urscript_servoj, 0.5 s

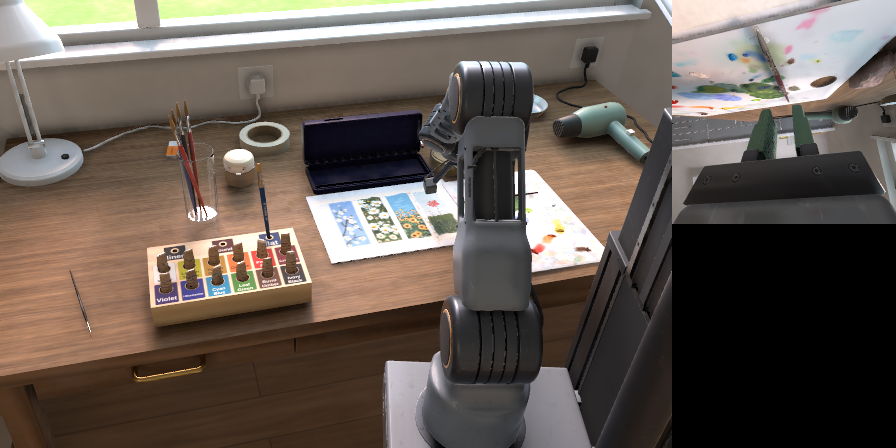R joints 88 33 99 -60 52 -65, -48 -516 54, -67 -22 -71, 32 -95 0, 22. Torso joints 331. Base. Camera 256 614 794, 1 -79 -61, -100 -3 3
servoj([1.5326, 0.5812, 1.7276, -1.0455, 0.9015, -1.1410])
rq_move(194)
set_torso([0.331])
set_base([0.000, 0.000, 0.0000])

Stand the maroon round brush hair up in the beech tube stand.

servoj([1.5392, 0.6488, 1.7157, -1.0888, 0.8702, -1.0801])
rq_move(205)
set_base([0.000, 0.000, -0.0002])
